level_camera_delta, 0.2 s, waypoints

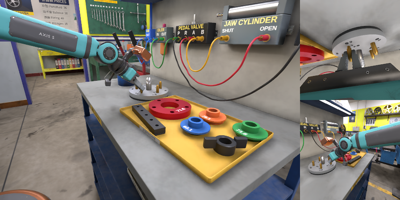R -42 208 738, 59 72 37, -53 0 85, 12. Camera 262, 0 34 94, 100 0 0

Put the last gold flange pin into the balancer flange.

R502514501500500501488
